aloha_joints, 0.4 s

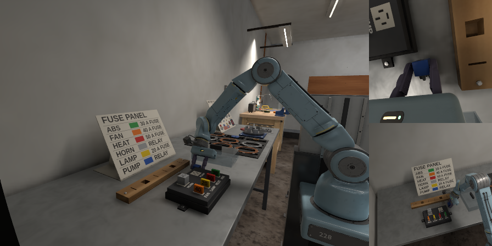R joints 89 37 3 104 31 54 45, 193 -507 18, 55 0 -84, 0 -100 0, 36. Torso joints 457. Base. Camera 842 -182 323, -85 -49 -16, -50 86 2
[1.557, 0.650, 0.059, 1.820, 0.545, 0.941, 0.784, 0.49, 0.457, 0.000, 0.000, 0.000]

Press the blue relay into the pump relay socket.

[1.545, 0.647, 0.047, 1.813, 0.529, 0.945, 0.802, 0.47, 0.457, 0.000, 0.000, 0.000]
